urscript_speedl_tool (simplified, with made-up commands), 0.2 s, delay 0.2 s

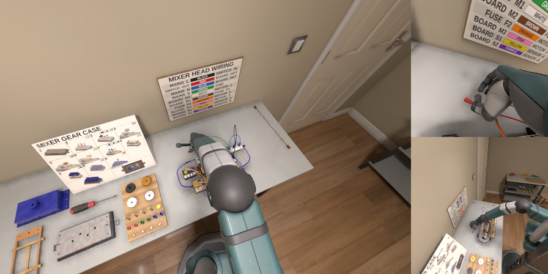R -80 799 432, -25 96 -10, 8 12 99, 2, tips 18 35 107, 18 59 108, 6 43 74. Base. Head 82 58. Camera 855, 0 85 53, 100 0 0

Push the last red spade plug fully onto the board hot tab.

speedl(in_tool([-0.019, 0.002, 0.020, 0.00, 0.01, 0.04]), a=5)
rq_move(251)
set_thumb([0.000, 0.000, 0.000])
set_index([0.000, 0.000, 0.000])
set_middle([0.000, 0.000, 0.000])
set_base([0.000, 0.000, 0.00])
set_head([0.00, 0.00])
